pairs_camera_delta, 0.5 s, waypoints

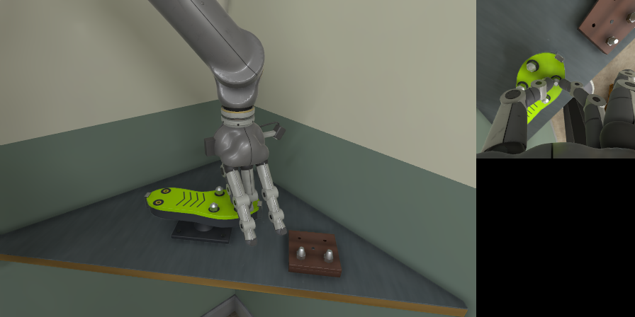R 2 87 602, 1 88 47, 40 43 -81, 10, tips 0 -16 175, 30 117 163, 0 17 177, -30 119 161. Base. Camera 461, -1 -88 -47

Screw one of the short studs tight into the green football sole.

position x=+0 y=+4 z=+2 rotation rx=+0.0 ry=+20.9 rz=+10.9 grip=-10 thumb thumb_x=+0 thumb_y=+4 thumb_z=-1 index index_x=+0 index_y=+1 index_z=-1 middle middle_x=+0 middle_y=-7 middle_z=-2 ring ring_x=+0 ring_y=-6 ring_z=+4 | base forward=+0 left=+0 turn_left=+0.0
